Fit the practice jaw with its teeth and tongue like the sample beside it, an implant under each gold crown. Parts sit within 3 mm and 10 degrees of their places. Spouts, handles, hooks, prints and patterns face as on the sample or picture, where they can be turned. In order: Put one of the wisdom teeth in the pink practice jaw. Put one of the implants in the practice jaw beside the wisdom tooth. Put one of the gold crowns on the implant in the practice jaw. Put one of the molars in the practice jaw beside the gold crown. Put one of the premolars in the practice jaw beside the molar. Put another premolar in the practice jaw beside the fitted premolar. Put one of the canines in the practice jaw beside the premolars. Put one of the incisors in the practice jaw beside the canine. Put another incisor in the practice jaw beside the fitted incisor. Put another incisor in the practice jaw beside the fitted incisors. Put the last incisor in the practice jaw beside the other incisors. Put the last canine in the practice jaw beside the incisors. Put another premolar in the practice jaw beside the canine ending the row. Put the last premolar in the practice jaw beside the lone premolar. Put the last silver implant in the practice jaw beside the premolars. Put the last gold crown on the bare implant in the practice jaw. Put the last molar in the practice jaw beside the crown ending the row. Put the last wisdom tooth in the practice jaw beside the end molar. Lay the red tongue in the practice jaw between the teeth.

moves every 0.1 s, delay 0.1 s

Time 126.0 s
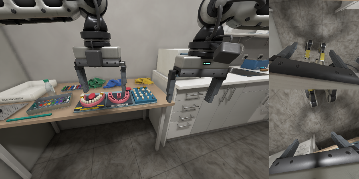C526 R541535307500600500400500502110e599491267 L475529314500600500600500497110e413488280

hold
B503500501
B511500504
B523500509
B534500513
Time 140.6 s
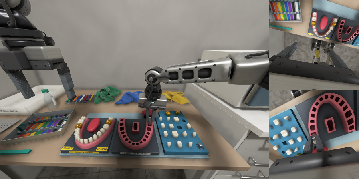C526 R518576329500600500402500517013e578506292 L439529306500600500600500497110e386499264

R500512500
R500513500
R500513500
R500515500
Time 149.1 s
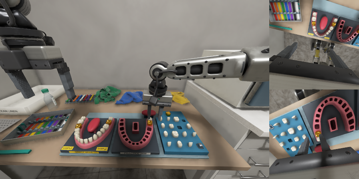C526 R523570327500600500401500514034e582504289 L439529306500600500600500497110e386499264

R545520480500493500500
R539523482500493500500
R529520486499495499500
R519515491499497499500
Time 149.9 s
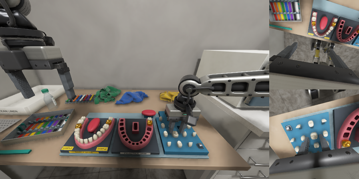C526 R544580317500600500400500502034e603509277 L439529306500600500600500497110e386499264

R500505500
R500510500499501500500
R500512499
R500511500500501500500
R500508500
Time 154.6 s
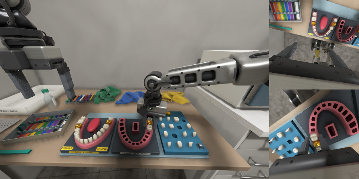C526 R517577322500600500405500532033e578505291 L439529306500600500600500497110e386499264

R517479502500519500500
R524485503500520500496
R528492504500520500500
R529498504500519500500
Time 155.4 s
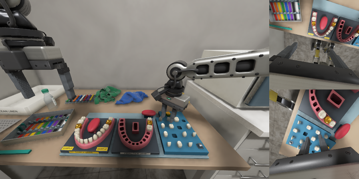C526 R537570325500600500437500578029e592500281 L439529306500600500600500497110e386499264

R529508504499519499500
R529509504500519500500
R529510503500519500500e518512491
R529511503500519500500e518515492
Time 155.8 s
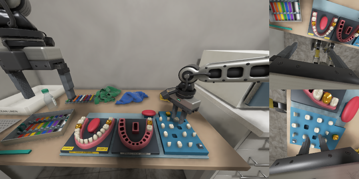C526 R550573326500600500461500592029e599502277 L439529306500600500600500497110e386499264

R528512504500519500500
R527512503500519500500e514512492
R523511502500519499500e513514494
R518509502500518499500
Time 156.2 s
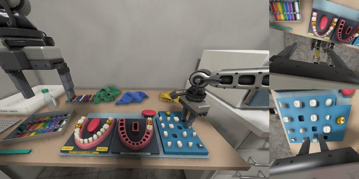C526 R561578327500600500489500599029e606507273 L439529306500600500600500497110e386499264

R510505502500512500500
R503502501
hold
hold
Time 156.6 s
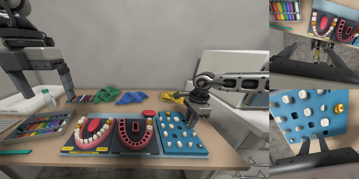C526 R565580328500600500503500600029e608511272 L439530306500600500600500497110e386499264

R500505500500499500500
R500510499500498500500
R500513499
R500512500
R500508500
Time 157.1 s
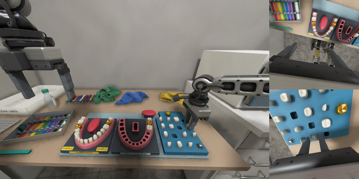C526 R565583328500600500501500600029e608512273 L439530306500600500600500497110e386499264

R500504500
hold
hold
R500500500500500500470
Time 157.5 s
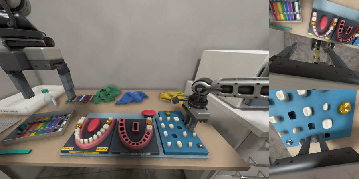C526 R565586328500600500501500600029e608513273 L439530306500600500600500497110e386499264

hold
hold
hold
R500499500
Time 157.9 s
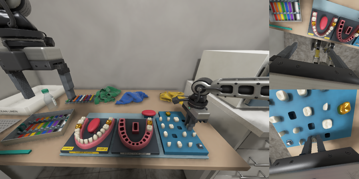C526 R565586328500600500501500600017e608513273 L439530306500600500600500497110e386499264

R500492500
R500483500
R500476500
R499473500500499500500
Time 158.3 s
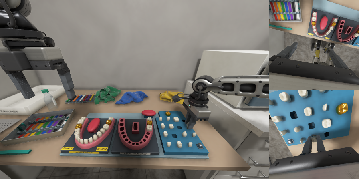C526 R565583327500600500501500600017e608512272 L439530306500600500600500497110e386499264

R496470500500494500500
R491469498500489500500
R481471496500485499500e490485502
R472474493500482499500e486484505
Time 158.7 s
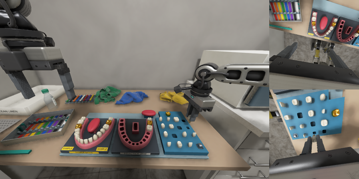C526 R563570327500600500493500600017e608508271 L439530306500600500600500497110e386499264

R466479492500481500500e484486508
R465483492500481501500
R463487492500481500500
R461491491500482500500
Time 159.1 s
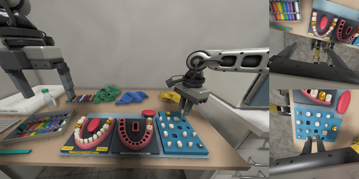C526 R550561324500600500467500594017e601502274 L439529306500600500600500497110e386499264

R460495491499482500500
R461497491499481501500
R461501491500481501500e476494513
R461506491500481500500
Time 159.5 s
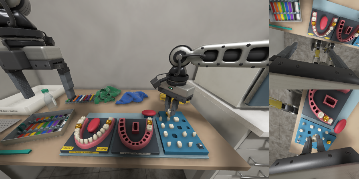C526 R533558321501600500442501582017e592499280 L439529306500600500600500497110e386499264

R464513492500481500500
R468520493500482501500
R477528495500482501500
R485533497500482500500
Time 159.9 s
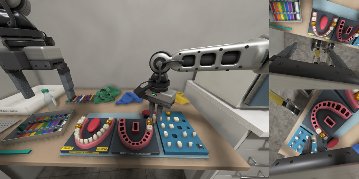C526 R518563318500600500422500563017e582500287 L439529306500600500600500497110e386499264

R494530499500485500500
R498522500500489500500
R501511500
hold
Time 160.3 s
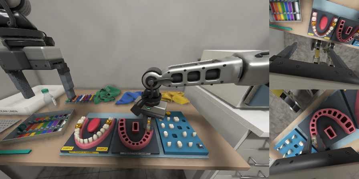C526 R514575317501600500410501544017e579506291 L439529306500600500600500497110e386499264

R500500500501500500500
hold
hold
R501503500
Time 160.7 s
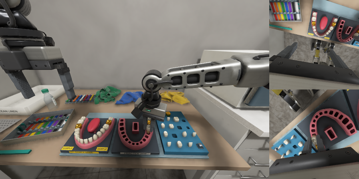C526 R514576317501600500409500542017e580506291 L439529306500600500600500497110e386499264

R501507500
R501511500e500502501
R500512500e499503502
R500513500e499504502
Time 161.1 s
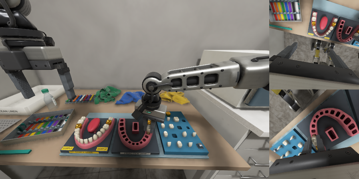C526 R514579317500600500410500543017e580507292 L439529306500600500600500497110e386499264

R500516500
R500517500
R500515500
R501514500
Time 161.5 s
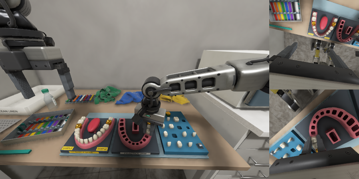C526 R514582317501600501409500543017e579508292 L439529306500600500600500497110e386499264

hold
hold
R501507500499500500500
R501502500499500500510
R500501500
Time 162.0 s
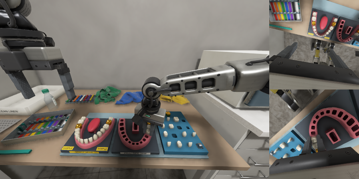C526 R514582317500600501410500543018e579508293 L439529306500600500600500497110e386499264

hold
R500499500
R500498500
R500494500
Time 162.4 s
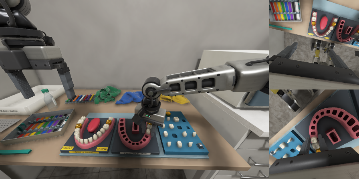C526 R514582317500600500409500543028e579509292 L439529306500600500600500497110e386499264

R500490500
R500487500500503500500
R501487500500506500500
R503488500500511500500
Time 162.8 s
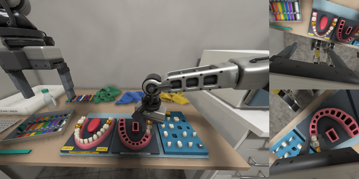C526 R514578317500600500410500544028e580507292 L439529306500600500600500497110e386499264

R506489500500516500503
R509492500500519500500e506491493
R512496501500519500500
R513499501500519500500
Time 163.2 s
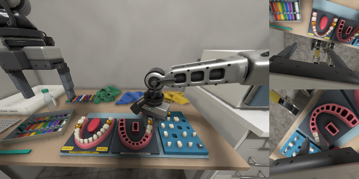C526 R516574317500600500421500562031e581504289 L439529306500600500600500497110e386499264

R513501501500519500500
R513503500500519500500
R513504500500519500500
R513505501500518500500
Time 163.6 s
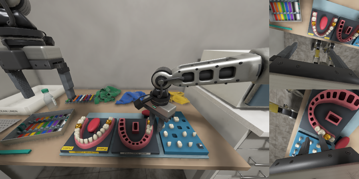C526 R522574317500600500442500581031e585503287 L439529306500600500600500497110e386499264

R513505501500518500500
R512505500500519500500e507497495
R512506500500519500500e506497495
R511507501500519500500
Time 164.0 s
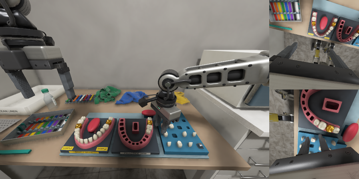C526 R527576317500600500466500594031e589503285 L439529306500600500600500497110e386499264

R511507501500519500500
R511507500500518500500
R509507500500517500500
R505505501500511500500
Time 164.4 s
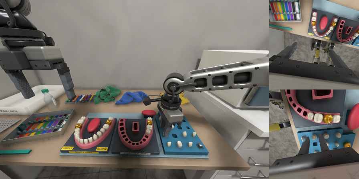C526 R532579317500600500494500600031e592503283 L439529306500600500600500497110e386499264

R502502500
hold
hold
R500505500500501500500
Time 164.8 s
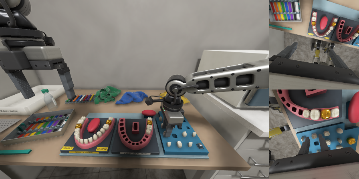C526 R534580317500600500504500600031e593503282 L439529306500600500600500497110e386499264

R500510500
R500512500500501500500
R500511500
R500508500
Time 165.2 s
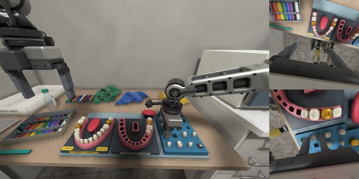C526 R534584317500600500505500600031e593505283 L439529306500600500600500497110e386499264

R500505500
hold
hold
R500500500500500500469
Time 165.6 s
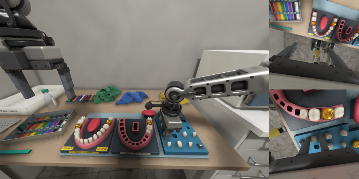C526 R534586317500600500505500600031e592506284 L439529306500600500600500497110e386499264

hold
hold
hold
R500498500
R500491500
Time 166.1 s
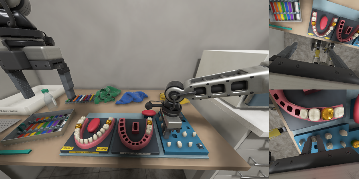C526 R534586317500600500505500600018e592506284 L439529306500600500600500497110e386499264

R500483500e500490495
R500477500
R499474500499499500500
R498473500499495500500
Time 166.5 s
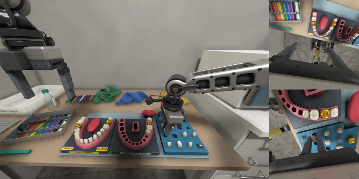C526 R534579317500600500505500600018e593502282 L439529306500600500600500497110e386499264

R496473499500489500500
R492475498500484500500
R488477497500482500500
R483480497500481500500
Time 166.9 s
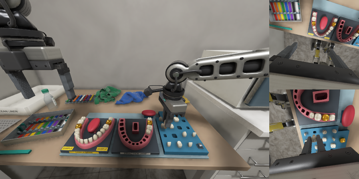C526 R531567317500600500487500599018e592499280 L439529306500600500600500497110e386499264

R480482496500481500500
R478485495500480500500e484493505
R477489495500480500500e482493506
R476496495500481500500
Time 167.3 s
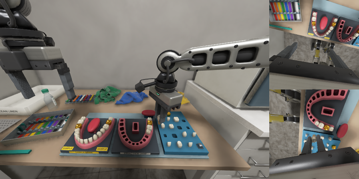C526 R522560315500600500459500591018e587497282 L439529306500600500600500497110e386499264

R476505495500481500500
R480515496500481500500
R486522497500480500500
R492525498500480501500
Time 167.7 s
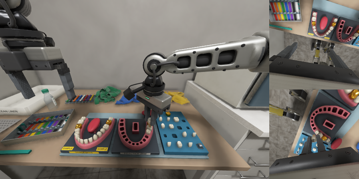C526 R513564313501600500435501576018e580497287 L439530306500600500600500497110e386499264

R496526500500481501500
R499524500500485500500
R500520500500489500500
R501511500500494500500
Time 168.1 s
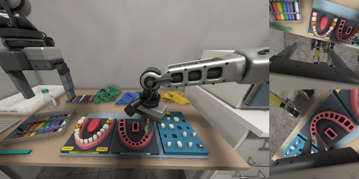C526 R512574313500600500418500558018e579504290 L439530306500600500600500497110e386499264

hold
R500500500
hold
R500501500
R500504500
R500508500e499500500
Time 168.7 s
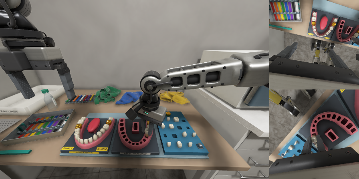C526 R512576313500600500416500555018e579505291 L439530306500600500600500497110e386499264

R500511500
R500512500
R500513499
R501517499500500500500
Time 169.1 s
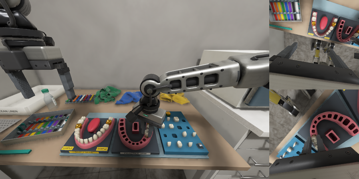C526 R512579313500600500416500555018e578506292 L439529306500600500600500497110e386499264

R501520499
R501519500
R501515500
R501514500
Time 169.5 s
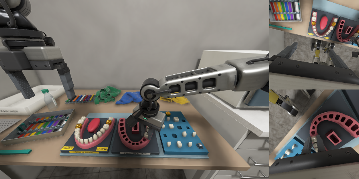C526 R512582313500600501416499555018e578507293 L439529306500600500600500497110e386499264

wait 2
R501508500
R501502500499500499510
R501501500
R500500500500500500500
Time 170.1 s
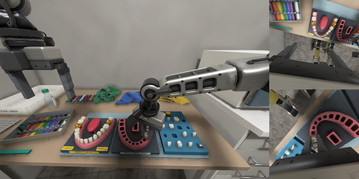C526 R512582313500600500416500555018e578507292 L439529306500600500600500497110e386499264

hold
R500498500
R500492500
R501483500500499500500
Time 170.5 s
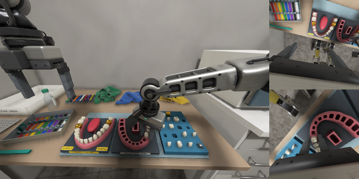C526 R512582313500600500417500555028e578507292 L439529306500600500600500497110e386499264

R504472500500497500500
R511466501500493500500
R525473503500489500500e523492486
R539486504500487500500e534498482
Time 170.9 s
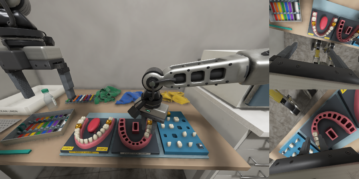C526 R514571313500600500414500551028e581504289 L439529306500600500600500497110e386499264

R546498504500485500500e537506481
R547505504500485500500
R547510504500485499500
R546513504500485499500
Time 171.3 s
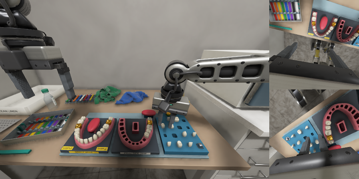C526 R532568314499600500405499532028e596505281 L439529306500600500600500497110e386499264

R543516504500485499500
R538517503500486500500
R527516502500488500500e515510488
R516513502500491500500
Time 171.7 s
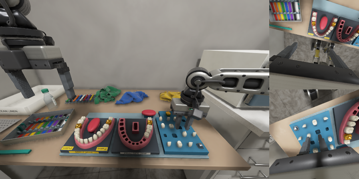C526 R550575316500600500401500511028e608513273 L439529306500600500600500497110e386499264

R507508501
R503503500500499499500
hold
hold
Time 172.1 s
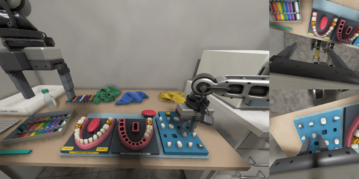C526 R555579316500600500400500502028e611515271 L439530306500600500600500497110e386499264

R499507500500499500500
R500513500
R500516500
R500515500
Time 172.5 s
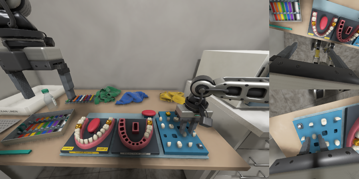C526 R554581316500600500400500501028e611516272 L439530306500600500600500497110e386499264

R500511500
R500506500
R500503500
hold
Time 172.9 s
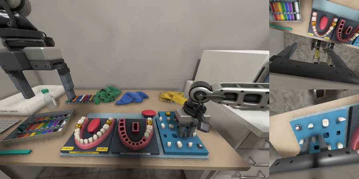C526 R555586316500600500400500501028e611518272 L439530306500600500600500497110e386499264

hold
R500499500500500500472
hold
hold
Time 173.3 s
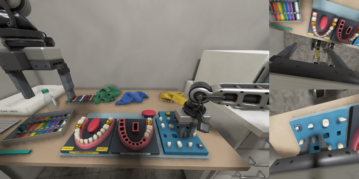C526 R555586316500600500400500501021e611518272 L439530306500600500600500497110e386499264

hold
R500499500
R500492500
R500484500
R500477500
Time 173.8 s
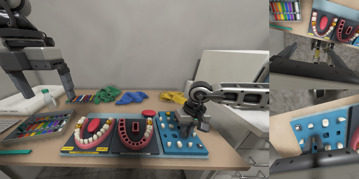C526 R554585316500600500400500501014e611518272 L439530306500600500600500497110e386499264

R500473500
R500471500e498487496
R498471500500501500500e497486497
R487473498499506500500e491484503
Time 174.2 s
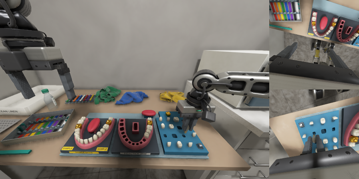C526 R555574316500600500400500501014e611514271 L439529306500600500600500497110e386499264

R474475496499512500500
R463480494500515500500
R456483493500516500500
R452487492500516500500
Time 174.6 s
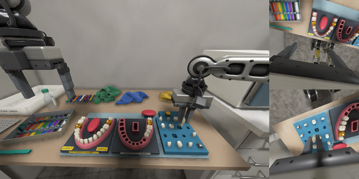C526 R545563315500600500401500516014e604506274 L439529306500600500600500497110e386499264

R451489492500516501500
R452492492500516501500e464482515
R452496492500516500500e462483514
R454506493500516500500e462490514
